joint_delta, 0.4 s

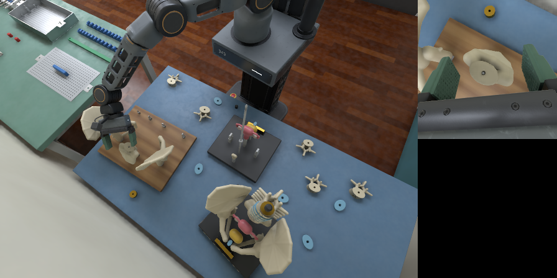R joints 21 77 53 65 51 68, 713 -112 156, 52 55 -65, 73 -69 0, 86. Torso joints 582. Base. Camera 696 382 868, -26 -31 -91, -65 76 -7

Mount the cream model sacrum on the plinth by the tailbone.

R500564437500504503500
